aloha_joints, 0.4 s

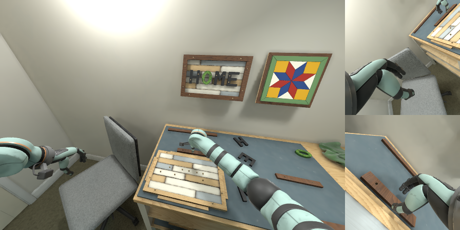R joints 55 20 -38 65 40 -84 77, 641 -128 48, 0 -1 -100, 98 -20 0, 36, tips 12 15 104, 18 63 105, 3 64 105. L joints 86 110 -95 129 81 -42 51, 412 370 208, 0 0 -100, -98 18 0, 41, tips 13 -12 105, 18 -66 105, 3 -66 106. Torso joints 272. Base. Head 0 27. Camera 136 1 620, 84 0 -54, 0 -100 0
[1.505, 1.927, -1.666, 2.258, 1.415, -0.740, 0.898, 0.51, 0.013, -0.012, 0.105, 0.018, -0.066, 0.105, 0.003, -0.066, 0.106, 0.969, 0.350, -0.669, 1.127, 0.706, -1.467, 1.345, 0.45, 0.012, 0.015, 0.104, 0.018, 0.063, 0.105, 0.003, 0.064, 0.105, 0.272, 0.000, 0.000, 0.000, -0.001, 0.475]

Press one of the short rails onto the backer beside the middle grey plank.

[1.505, 1.928, -1.666, 2.259, 1.415, -0.740, 0.899, 0.52, 0.013, -0.012, 0.105, 0.018, -0.067, 0.105, 0.003, -0.066, 0.106, 0.972, 0.330, -0.683, 1.060, 0.676, -1.398, 1.333, 0.45, 0.012, 0.015, 0.104, 0.018, 0.063, 0.105, 0.003, 0.064, 0.105, 0.272, 0.000, 0.000, 0.000, -0.001, 0.476]
